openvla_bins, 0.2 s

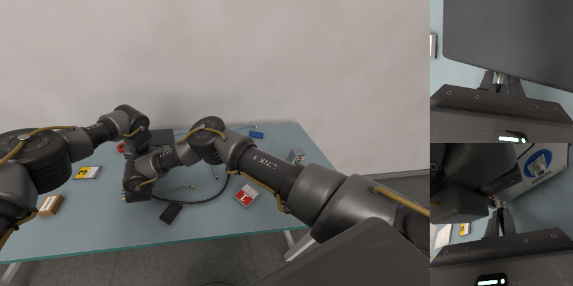R -315 116 706, -38 -15 91, 86 30 41, 11. L -320 89 733, -26 53 81, 96 10 24, 29. Base. Head -22 43. Camera 617, 0 -73 -68

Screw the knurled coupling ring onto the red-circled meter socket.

128 128 128 128 128 128 0 128 128 128 128 128 128 66 128 128 128 128 128
